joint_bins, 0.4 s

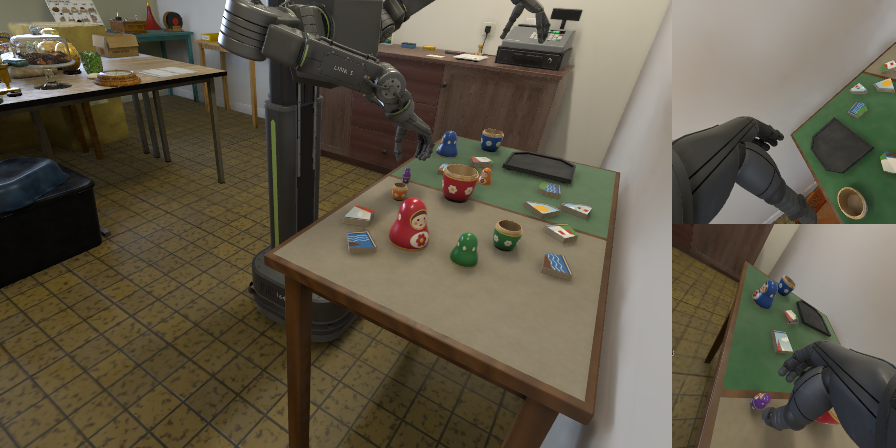R joints 108 72 -125 124 92 -36 -13, 426 -212 872, 0 0 -100, 53 85 0, 42, tips 13 12 104, 18 66 106, 3 67 105, -10 67 102, -23 69 92. L joints 137 45 -117 105 92 -69 57, 538 185 1125, 0 0 -100, -100 0 0, 81, tips 13 10 103, 18 -89 104, 3 -90 105, -11 -90 102, -24 -88 86. Torso joints 662. Base. Camera 774 -1071 1205, -46 72 -51, 83 56 5

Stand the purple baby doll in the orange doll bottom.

113 122 123 123 114 143 132 98 128 132 128 128 123 128 128 123 128 128 122 128 128 125 128 128 128 128 128 128 128 128 255 128 128 128 128 128 128 128 128 128 128 128 128 128 128 128 128 128 128 128
